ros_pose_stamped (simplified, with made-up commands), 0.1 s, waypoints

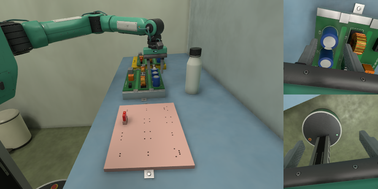R 381 -197 284, 0 0 -100, 0 -100 0, 110. L 646 432 114, 0 0 -100, -99 -17 0, 53. Base. Camera 730 -316 380, -19 86 -47, 98 18 -7
right_pose: {position: {x: 0.3808, y: -0.1968, z: 0.2836}, orientation: {x: 1.000, y: 0.000, z: -0.001, w: 0.000}}
right_gripper: {position: 0.1100}
left_pose: {position: {x: 0.6462, y: 0.4321, z: 0.1141}, orientation: {x: 0.765, y: -0.644, z: 0.003, w: 0.000}}
left_gripper: {position: 0.0528}
base: {forward: 0.0000, left: 0.0000, turn_left: 0.000}

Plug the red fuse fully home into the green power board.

right_pose: {position: {x: 0.3806, y: -0.1971, z: 0.2837}, orientation: {x: 1.000, y: 0.000, z: -0.001, w: 0.000}}
left_pose: {position: {x: 0.6386, y: 0.4115, z: 0.1586}, orientation: {x: 0.765, y: -0.644, z: 0.003, w: 0.000}}
base: {forward: 0.0003, left: -0.0001, turn_left: 0.000}
